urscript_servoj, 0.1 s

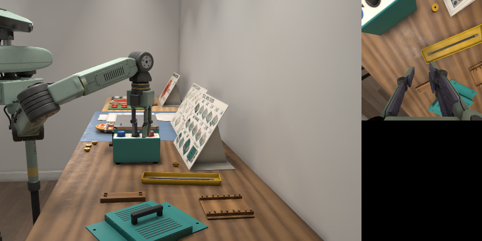R joints 46 110 -67 101 -65 107 -24, 667 68 186, 0 0 -100, 100 -7 0, 34. Torso joints 617. Base. Camera 1199 -1028 473, -32 93 -20, 94 33 2
servoj([0.8098, 1.9241, -1.1772, 1.7561, -1.1316, 1.8611, -0.4151])
rq_move(183)
set_torso([0.617])
set_base([0.000, 0.000, 0.0000])

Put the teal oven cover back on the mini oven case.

servoj([0.8767, 1.9038, -1.2032, 1.6869, -1.1787, 1.8712, -0.4780])
set_base([0.000, 0.000, -0.0001])
